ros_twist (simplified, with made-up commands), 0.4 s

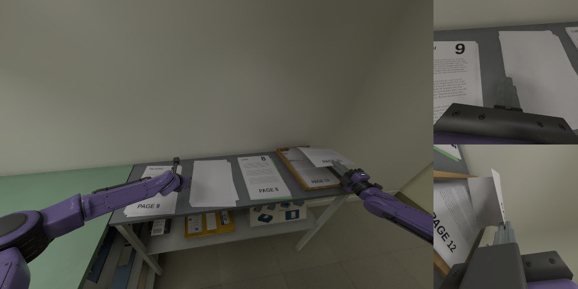R 549 -652 1021, 100 -2 0, 0 0 100, 2. L 639 65 932, 64 -27 -72, -38 -92 0, 0. Base. Camera 136 -13 1509, 80 -12 -59, -15 -99 0

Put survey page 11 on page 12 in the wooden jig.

right_twist: {linear: {x: -0.086, y: 0.000, z: -0.190}, angular: {x: -0.01, y: 0.10, z: -0.01}}
right_gripper: {position: 0.000}
left_twist: {linear: {x: 0.000, y: 0.000, z: 0.000}, angular: {x: 0.00, y: 0.00, z: 0.00}}
left_gripper: {position: 0.000}
cmd_vel: {linear: {x: 0.000, y: 0.000}, angular: {z: 0.000}}
